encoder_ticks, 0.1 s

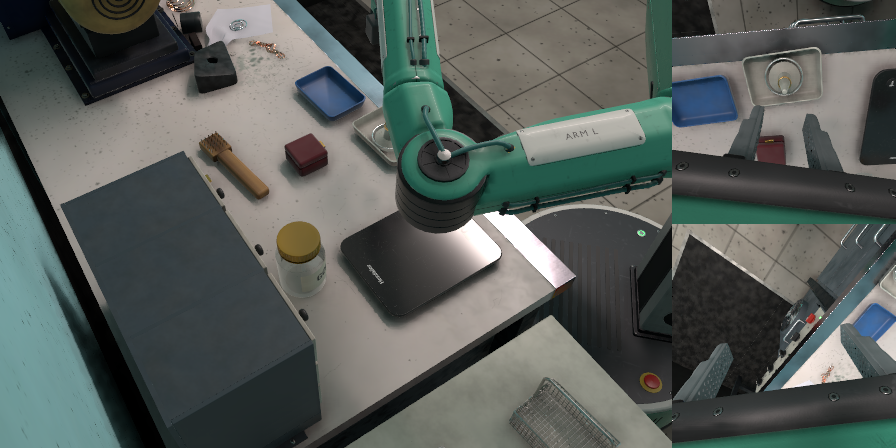R joints 106 49 -83 107 -74 105 -119, 530 -237 302, 0 0 -100, 0 100 0, 110. L joints 85 27 -78 104 88 -101 106, 547 67 165, 0 0 -100, -50 86 0, 40. Torso joints 532. Camera 433 927 893, 15 -58 -80, -97 -22 -2
3259,2607,1100,3268,1208,3237,691,110,3019,2357,1163,3227,3049,901,3255,40,532

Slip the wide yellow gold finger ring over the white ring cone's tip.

done
